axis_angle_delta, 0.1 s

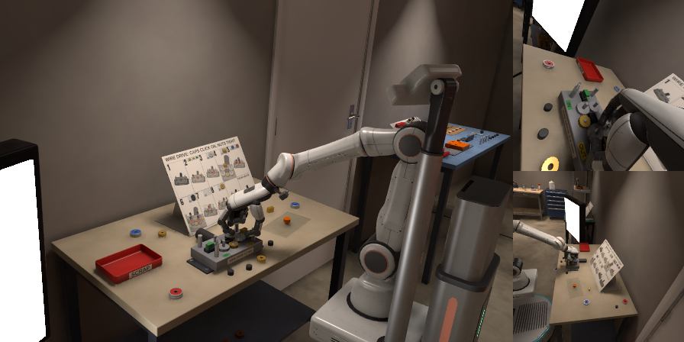R 511 117 61, 5 3 -100, 81 58 6, 17, tips 24 40 155, 24 92 157, 9 64 89, -14 61 80, -32 60 72. Base. Camera -326 1218 794, 55 -77 -34, -80 -60 6

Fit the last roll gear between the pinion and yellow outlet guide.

position: 0.0 0.0 -0.7; rotation: 0.29 -0.60 0.75 0.1; gripper: 0.2; thumb: 0.2 1.6 -0.6; index: 0.3 -1.6 -0.7; middle: 0.0 0.0 0.0; ring: 0.0 0.0 0.1; little: 0.0 0.0 0.0
